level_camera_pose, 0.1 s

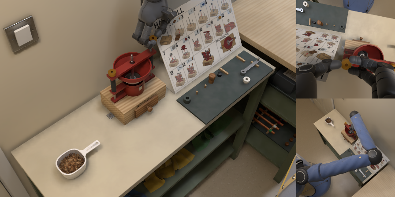R 20 835 939, 1 100 0, -66 1 -75, 16, tips 0 -21 158, 15 18 160, -15 17 160. Base. Camera 1095, 0 78 63, 100 0 0
R505709485501600500434501425016t500500500i500500500m500500500 B500500500

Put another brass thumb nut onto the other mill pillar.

R504710485500600501434501425001t500507497i500494497m500494497
